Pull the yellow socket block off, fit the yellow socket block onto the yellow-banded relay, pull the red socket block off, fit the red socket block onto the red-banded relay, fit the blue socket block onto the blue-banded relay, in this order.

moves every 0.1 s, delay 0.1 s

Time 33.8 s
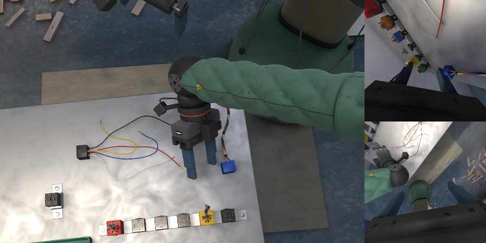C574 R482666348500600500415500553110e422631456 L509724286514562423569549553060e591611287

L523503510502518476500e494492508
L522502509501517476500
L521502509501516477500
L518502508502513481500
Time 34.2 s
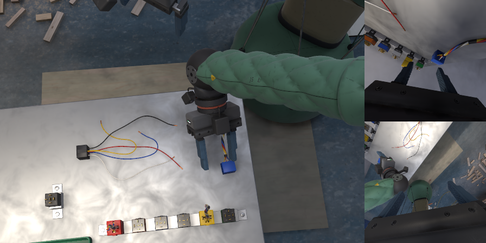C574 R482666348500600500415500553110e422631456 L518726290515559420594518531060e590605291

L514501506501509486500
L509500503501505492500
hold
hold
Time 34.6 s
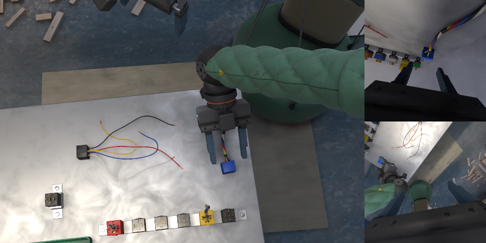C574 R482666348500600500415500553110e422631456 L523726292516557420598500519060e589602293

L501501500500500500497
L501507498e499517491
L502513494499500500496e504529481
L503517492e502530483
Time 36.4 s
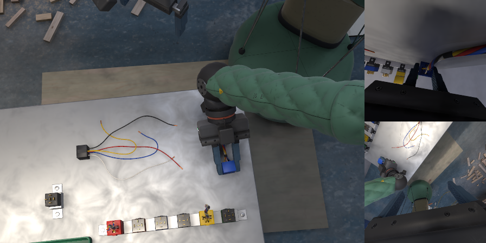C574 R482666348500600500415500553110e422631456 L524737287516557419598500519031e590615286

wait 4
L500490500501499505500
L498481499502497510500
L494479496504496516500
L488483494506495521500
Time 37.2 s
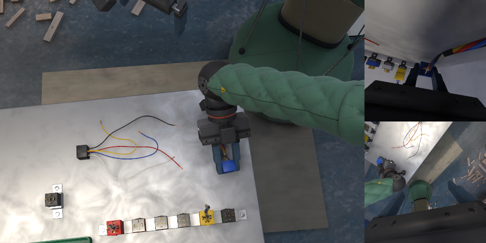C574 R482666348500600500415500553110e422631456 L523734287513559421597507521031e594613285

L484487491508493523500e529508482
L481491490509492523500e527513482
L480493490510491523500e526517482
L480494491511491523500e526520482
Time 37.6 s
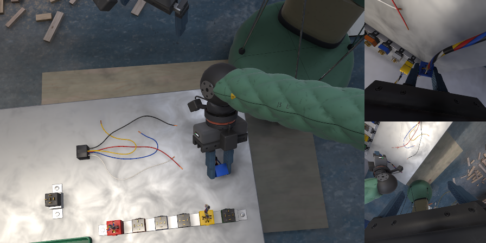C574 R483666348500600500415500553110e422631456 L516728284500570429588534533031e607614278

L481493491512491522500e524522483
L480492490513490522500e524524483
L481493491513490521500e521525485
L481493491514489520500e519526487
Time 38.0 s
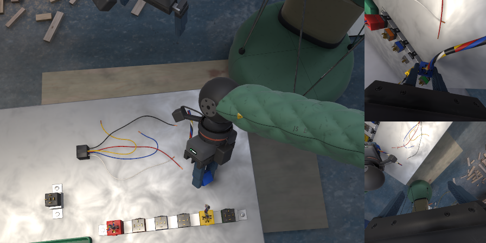C574 R482666348500600500415500553110e422631456 L507725279485579441566553554031e619622270

L480493491515489520500e517528488
L480492491516489519500
L480492491517488518500
L481492492518488517500
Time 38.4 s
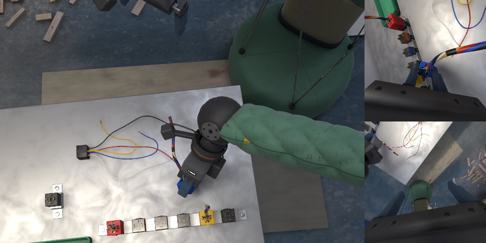C574 R482666348500600500415500553110e422631456 L497723275470584456539554575031e628632265

L481492492518489515500e509527493
L481492491519489514500e507526494
L483494489519489513500e505526495
L487497486519489512500
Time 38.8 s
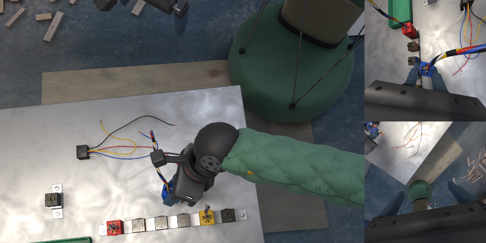C574 R482666348500600500415500553110e422631456 L488720271457586473513536593031e633642262

L491501480518490511500
L496505475517491509500
L500507476514492507500
L502506482509495505500
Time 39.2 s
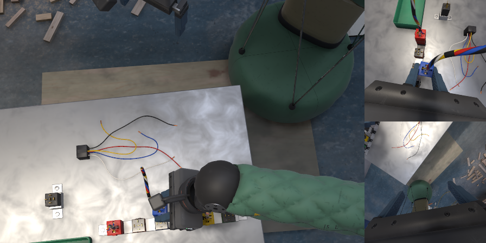C574 R482666348500600500415500553110e422631456 L484721262446584489494509599031e638654260

L502504490505497503500
L501503498
hold
hold
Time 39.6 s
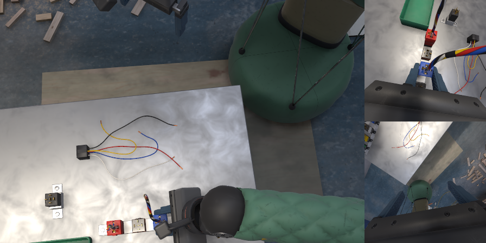C574 R482666348500600500415500553110e422631456 L484723257443582494488499599031e641659259

hold
L502501499
L502502499
L501503500
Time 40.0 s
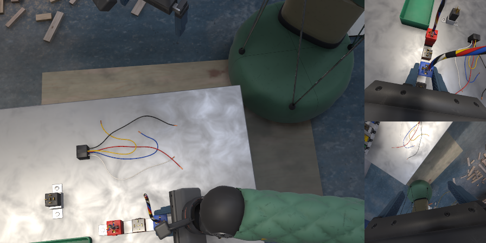C574 R482666348500600500415500553110e422631456 L484724257443582494488500599031e641660259

L501503501
L501503501
L502504500e495504500
Re500501496 Le494502501
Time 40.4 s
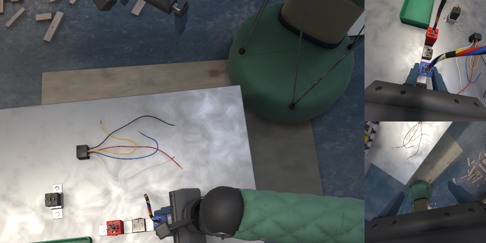C574 R482666348500600500415500553110e422631456 L484725257443582493488500599031e641661259

hold
hold
hold
hold
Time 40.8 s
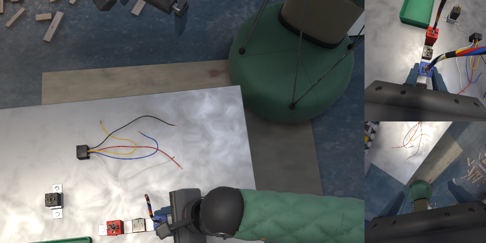C574 R482666348500600500415500553110e422631456 L484725257443582494488500599031e641660259

L502506500500500499500
L502509500499500498500
L502510500496500500500
R501499500 L502510500495501501500
L502510500504501496500
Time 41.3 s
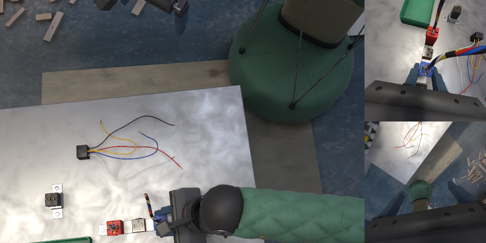C574 R483666348500600500415500553110e422631456 L484726257442581491488503599031e640660259

L502510500512500493500
L502510500502500498500e491502501
L502510500489500503500e498496500
Re500500497 L502510500497500499500e493502500
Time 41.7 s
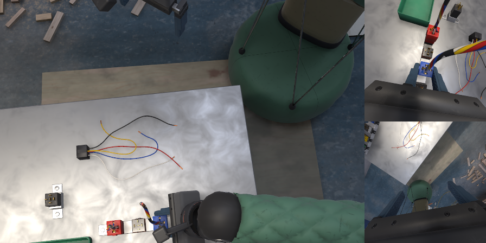C574 R482666348500600500415500553110e422631456 L484726257444583495489498599031e640660259

Re500503497 L502510500511500494500e488509501
L502510500503500498500e492505501
L502510500489500503500
L502510500498500499500
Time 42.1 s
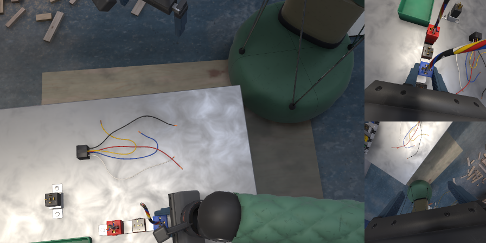C574 R482666348500600500415500553110e422632456 L484727257444582495488498599031e639659259

L502510500511500493500
L502510500503500497500e491502501
L502509500489500504500
L502510500498500500500
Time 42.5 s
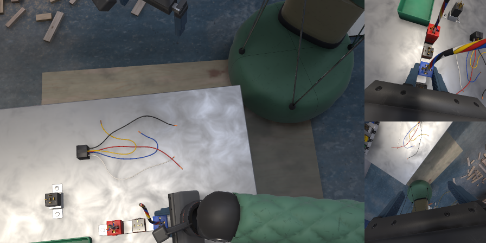C574 R482666348500600500415500553110e422632456 L484727257444583495488498599031e639657259

L502510500512500493500
L502510500502500497500e491502501
L501509500489500503500
L502509500498500500500
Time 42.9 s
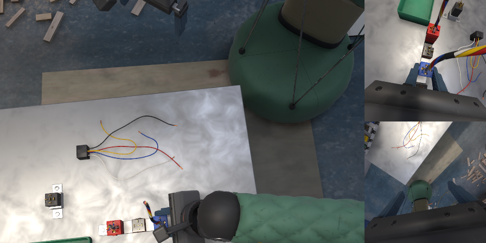C574 R482666348500600500415500553110e422632456 L484727257444583495489499599031e639656260

L502509500509500495500
L502509500503500497500e491503501
L502509500494500502500
L502509500496500501500
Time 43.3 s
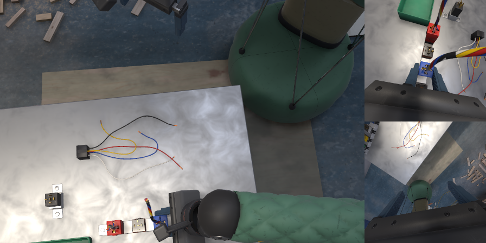C574 R482666348500600500415500553110e422631456 L484728257444583495489499599031e638655260

L502508500501500498500
L502503500502500498500
L502499500
L502498500
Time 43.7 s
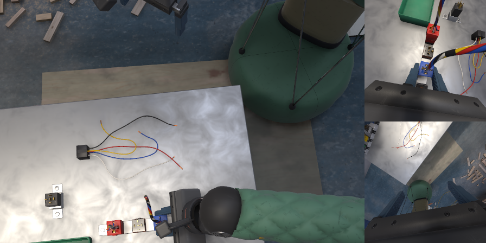C574 R482666348500600500415500553110e422631456 L484728257443582493489501599031e639655260

hold
hold
hold
L502498500501500500521
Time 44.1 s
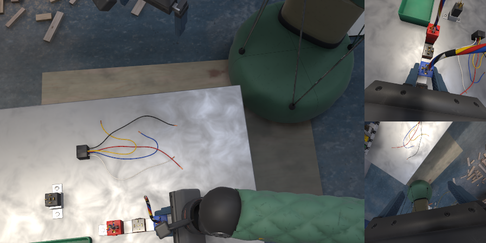C574 R482666348500600500415500553110e422631456 L484728257443582493489500599031e639655260

hold
hold
hold
hold
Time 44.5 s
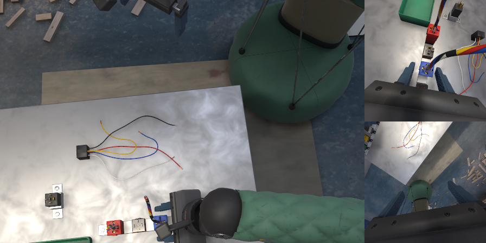C574 R482666348500600500415500553110e422631456 L484728257443582494489500599052e639655259

hold
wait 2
L501499502
hold
hold
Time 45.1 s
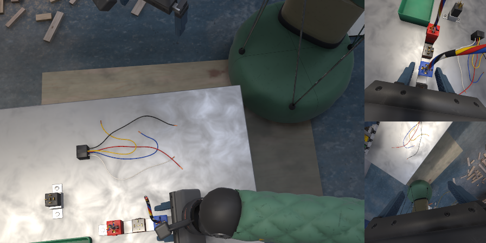C574 R482666348500600500415500553110e422631456 L484728257443582494489499599052e639655259

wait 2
L507491501
L513481502499500500505e506490500
L516471507e511484500
L515467516500500500521e511486500
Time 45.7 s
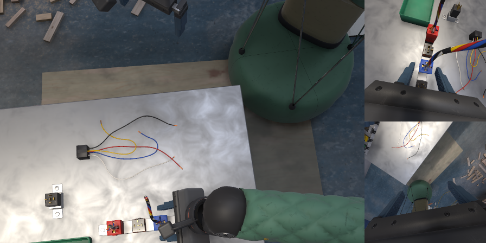C574 R482666348500600500415500553110e422631456 L486724257443582494489500599052e642652259

L504471529e497485502
L492477541501500500516
L485480547
L484480546500500500515
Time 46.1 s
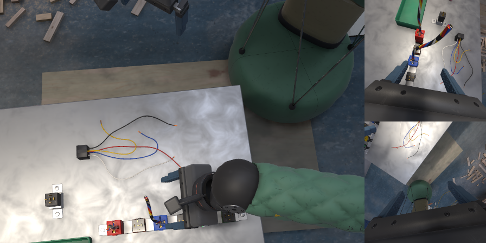C574 R483666348500600500415500553110e422631457 L488712269443582494489500599089e643644260

L486481544e474487506
L488482541500500500506e473486507
L491486532
L494491522
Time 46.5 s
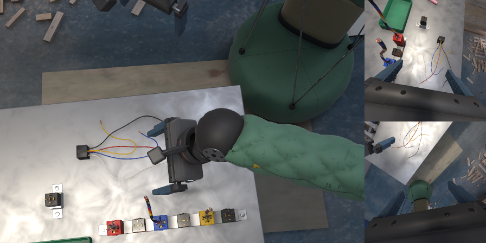C574 R482666348500600500415500553110e422631456 L481704288444582493488500599110e633637263

L498496511
hold
hold
hold
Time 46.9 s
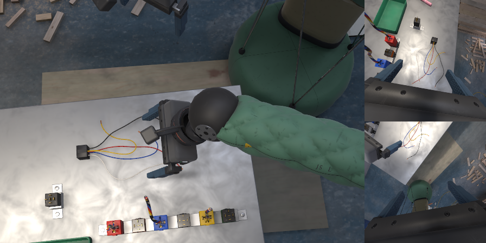C574 R482666348500600500415500553110e422631456 L479702294444582494488500599110e630636264

hold
hold
L501498500
hold
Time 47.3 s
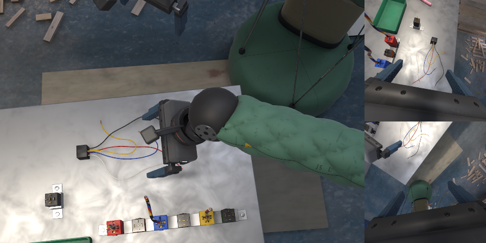C574 R482666348500600500415500553110e422631456 L479702294444582494489500599110e630636264

hold
hold
hold
hold
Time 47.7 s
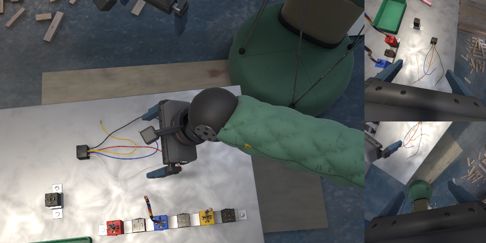C574 R482666348500600500415500553110e422631456 L479702294444582494489500599110e630636264

hold
hold
hold
hold
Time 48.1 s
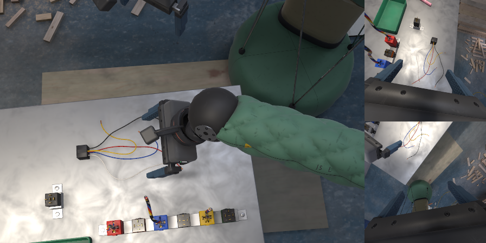C574 R482666348500600500415500553110e422631456 L479702294444582494489500599110e630636264

done
